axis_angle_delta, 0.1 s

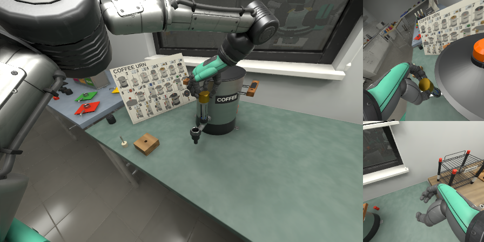R 500 -320 1090, 44 47 -77, 64 -76 -11, 34, tips 15 22 124, 24 71 125, 6 72 125, -10 40 66, -21 39 60. L 606 108 967, 13 4 -99, 4 -100 -3, 30, tips 15 -26 124, 23 -71 125, 6 -70 125, -10 -40 61, -21 -40 55. Base. Head 20 24. Camera 207 31 1182, 71 31 -63, 33 -94 -9

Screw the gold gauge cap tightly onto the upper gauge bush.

right position: 0.0 0.0 0.0; thumb: 0.0 0.0 0.0; index: 0.0 0.0 0.0; middle: 0.0 0.0 0.0; ring: 0.0 0.0 0.0; little: 0.0 0.0 0.0
left position: 0.0 0.0 0.0; rotation: 0.09 -0.24 -0.97 1.0; gripper: 1.5; thumb: 0.3 -2.8 -1.0; index: -0.2 1.6 -0.4; middle: 0.0 1.5 -0.5; ring: 0.0 0.0 -0.3; little: 0.0 0.0 -0.2
base: 0.0 0.0 0.0
head: -0.1 0.0
